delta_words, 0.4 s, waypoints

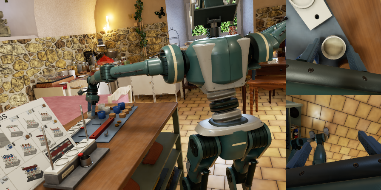R 607 359 1475, 0 100 0, 99 0 14, 110. L -391 436 1420, -21 97 -12, -52 0 86, 63. Base. Camera 1341, -3 25 97, 99 13 0

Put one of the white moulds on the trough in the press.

L right 0 close 21 B500500500
